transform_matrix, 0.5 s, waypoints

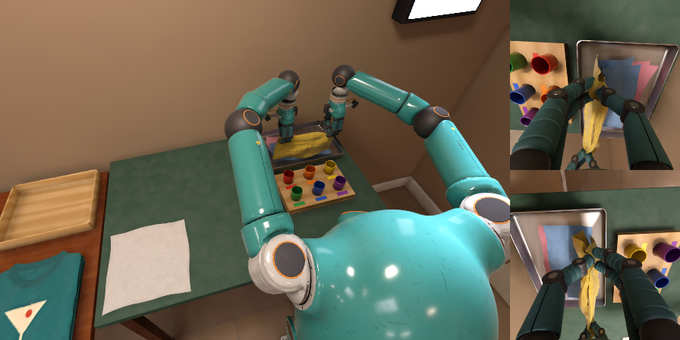R 592 -124 989, -3 -1 -100, -100 -9 3, 0, tips 0 -9 147, 12 4 148, -12 6 148. L 593 66 991, -3 1 -100, 100 7 -3, 0, tips 0 7 147, 12 -5 148, -12 -6 147. Base. Camera -141 315 1685, 65 -12 -75, -20 -98 -1
right matrix: 0.087 -0.996 -0.030 0.592 -0.996 -0.087 -0.006 -0.124 0.003 0.030 -1.000 0.989; gripper: 0.000; thumb: 0.000 -0.009 0.147; index: 0.012 0.004 0.148; middle: -0.012 0.006 0.148
left matrix: -0.070 0.997 -0.033 0.593 0.998 0.070 0.006 0.066 0.009 -0.033 -0.999 0.991; gripper: 0.000; thumb: 0.000 0.007 0.147; index: 0.012 -0.005 0.148; middle: -0.012 -0.006 0.147
base: 0.000 0.000 0.000

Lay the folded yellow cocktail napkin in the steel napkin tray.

right matrix: 0.079 -0.986 0.147 0.679 -0.997 -0.079 0.007 -0.131 0.005 -0.147 -0.989 0.938; thumb: 0.000 0.004 0.141; index: 0.012 -0.007 0.143; middle: -0.012 -0.005 0.144
left matrix: -0.070 0.988 0.138 0.661 0.998 0.068 0.019 0.059 0.009 0.139 -0.990 0.936; thumb: 0.000 -0.005 0.142; index: 0.012 0.006 0.143; middle: -0.012 0.001 0.143
base: 0.000 0.000 0.001
